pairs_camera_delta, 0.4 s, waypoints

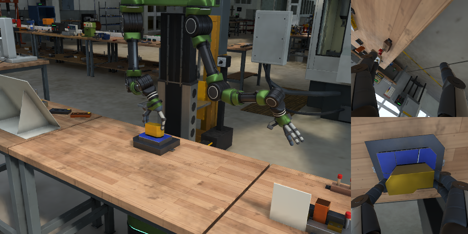R -115 44 1781, -5 94 33, -82 -23 53, 87, tips 0 -53 145, 12 51 147, -12 52 147. L 569 117 1571, 44 88 -18, 10 16 98, 126, tips 0 75 145, 12 -74 147, -12 -74 147. Base. Camera 1621, 2 -95 -32

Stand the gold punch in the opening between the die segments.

R: position x=+1 y=+8 z=+3 rotation rx=-0.2 ry=+0.1 rz=-0.3 grip=-15 thumb thumb_x=+0 thumb_y=+33 thumb_z=-4 index index_x=+0 index_y=-26 index_z=-2 middle middle_x=+0 middle_y=-25 middle_z=-2 | L: position x=+0 y=+0 z=+0 rotation rx=-0.1 ry=+0.0 rz=+0.0 | base forward=+0 left=+0 turn_left=+0.0
